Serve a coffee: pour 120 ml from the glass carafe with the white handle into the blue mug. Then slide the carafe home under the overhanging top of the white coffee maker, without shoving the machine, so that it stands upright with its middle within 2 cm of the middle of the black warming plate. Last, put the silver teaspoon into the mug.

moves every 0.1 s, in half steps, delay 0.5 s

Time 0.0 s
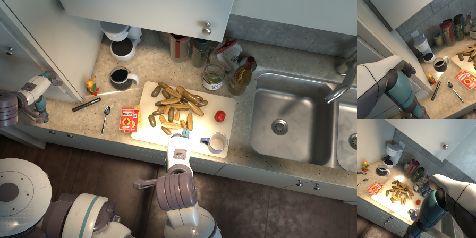C574 R496747284500600499518501598119t521486652i530630654m506630655e521764176 L383764338501600500482500402119t521514652i530370654m506370654e271744339

hold
R498504506
R494510516
R488520535500500503500
R481530555
R475542574500500503500
R470548585502500504500
R467552588
R468550590503498505500
R468550590
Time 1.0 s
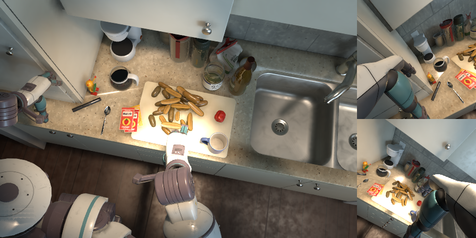C574 R494751290499600499518501598119t521486652i530630654m506630655e522763178 L383764338501600500482500402119t521514652i530370654m506370654e271744339

R467552591503500505500
R467552591503500505500
R467552591503500508500
R468552590503500511500
R470552588505500515500
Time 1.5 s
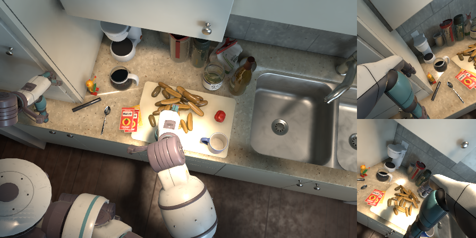C574 R486763313496600499517502598119t521486652i530630654m506630655e522753189 L383764338501600500482500402119t521514652i530370654m506370654e271744339

R470552588507500519500e505486561
R471554587508498524500e509496562
R471554587509498529500
R472554585509498535500
R475554585508500536500
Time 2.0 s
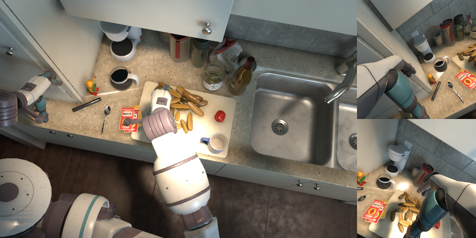C574 R477777336489599499517503598119t521486652i530630654m506630655e520742205 L383764338501600500482500402119t521514652i530370654m506370654e271744339

R475556582508500539500
R475554582509498538500
R475554579509498538500
R473556578509500538500
R469560577508500536500e515546570
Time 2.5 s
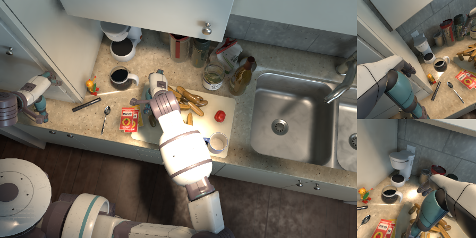C574 R468790359465593503515502599119t521486652i530630654m506630655e524744222 L383764338501600500482500402119t521514652i530370654m506370654e271744339

R467562573508500534500e510542570
R467562567507500531500e510546567
R468558554506500524500
R467554535505502515500
R468544515503502508500
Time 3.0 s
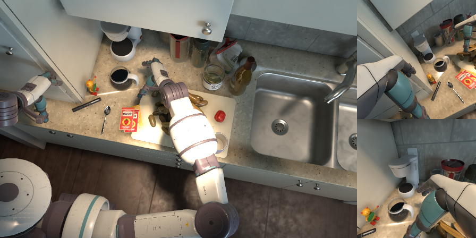C574 R460804379437577507513501599119t521486652i530630654m506630655e529755241 L383764338501600500482501402119t521514652i530370654m506370654e271744339

R475530504
R487516502
R496508502
hold
R500500500
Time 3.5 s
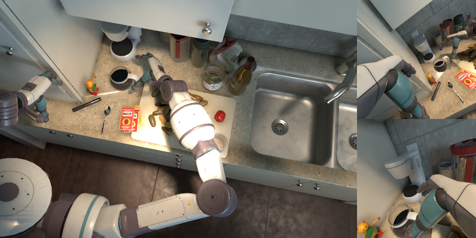C574 R451818390425565509512500599119t521486652i530630654m506630655e530763255 L383764338501600500482500402119t521514652i530370654m506370654e271744339

hold
R497502500
R492510501
R482520502
R469534505
R461544508
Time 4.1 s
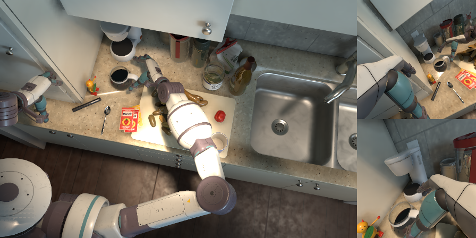C574 R449821391425565509512500599119t521486652i530630654m506630655e529764256 L383764338501600500482500402119t521514652i530370654m506370654e271744339

R456550507
R459546507
R465538503
R472526502
R480518501
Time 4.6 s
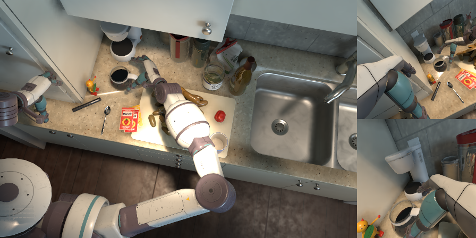C574 R444826391425565509512500599119t521486652i530630654m506630655e528763261 L383764338501600500482500402119t521514652i530370654m506370654e271744339

R490510502
R496506502
hold
hold
hold
